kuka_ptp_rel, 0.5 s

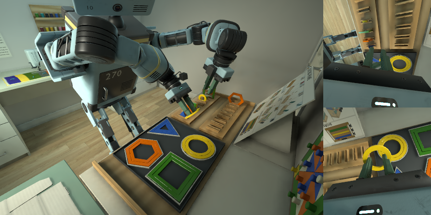R joints 135 4 -117 108 -128 76 115, 541 21 915, 73 -1 -68, 0 -100 1, 28. L joints 131 19 -99 69 113 -102 118, 553 129 986, -28 4 -96, 89 -36 -27, 20. Torso joints 386. Base. Camera 790 -460 1253, -56 65 -51, 76 65 -1

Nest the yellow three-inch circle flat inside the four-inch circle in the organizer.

R: PTP_REL {A1 -6.68, A2 4.39, A3 5.26, A4 -23.22, A5 31.22, A6 -6.84, A7 -37.38}
R: GRIP(33.2)
L: PTP_REL {A1 -2.55, A2 12.59, A3 0.36, A4 4.48, A5 -10.98, A6 4.10, A7 -37.97}
